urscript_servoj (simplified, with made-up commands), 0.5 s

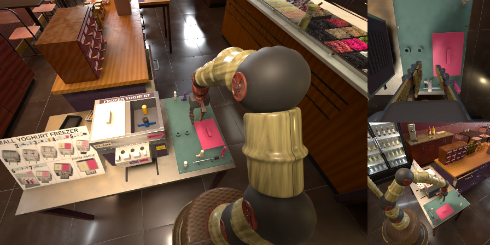R joints 1 4 32 97 1 47 -3, 547 -4 187, -1 1 -100, 3 -100 -1, 36. Torso joints 132. Base. Camera 48 176 888, 57 -12 -81, -21 -98 0
servoj([0.0154, 0.0758, 0.5549, 1.6850, 0.0150, 0.8277, -0.0530])
rq_move(185)
set_torso([0.132])
set_base([0.000, 0.000, 0.0000])

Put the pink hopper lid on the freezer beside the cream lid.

servoj([0.1723, 0.1930, 0.6425, 1.6622, 0.0066, 0.6421, -0.2054])
